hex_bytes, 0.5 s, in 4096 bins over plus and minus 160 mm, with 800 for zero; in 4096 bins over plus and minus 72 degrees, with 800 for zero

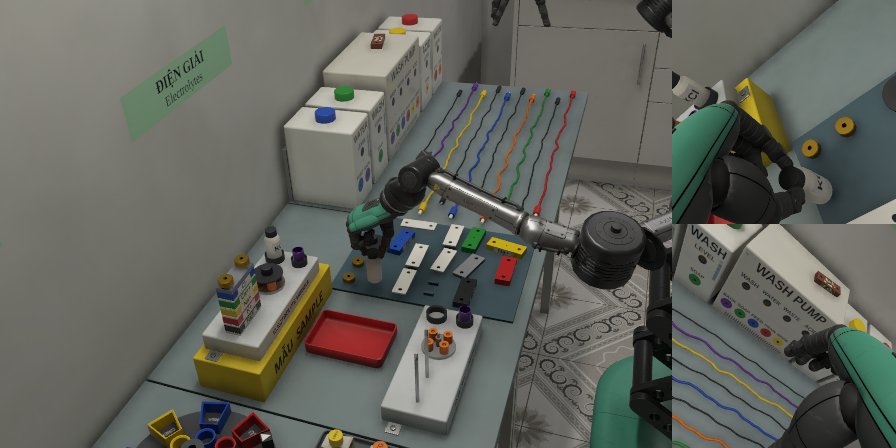R 388 590 1680, 0 100 0, -94 0 35, 96, tips 15 -12 123, 21 106 124, 4 106 125, -13 107 122, -28 104 102. L 0 830 1133, 0 100 0, 93 0 -37, 7, tips 15 -30 124, 15 -61 125, 7 -44 68, -10 -41 61, -21 -40 55. Base. Camera 929, -5 56 83, 100 8 0

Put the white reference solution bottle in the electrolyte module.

800800800800800800000800800800800800800800800800800800800800800800520D3069E800800800FFF8008008008008008008017FE7DA8017F37DF7F87EF7D4800800800
